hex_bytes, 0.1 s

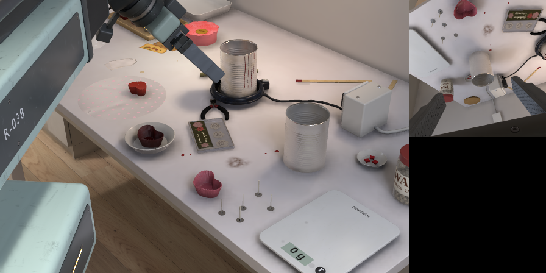R -17 511 1018, 59 77 26, -41 1 91, 105. Camera 1561, -1 55 83, 100 2 0

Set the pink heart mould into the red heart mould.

8438028518008008000BA
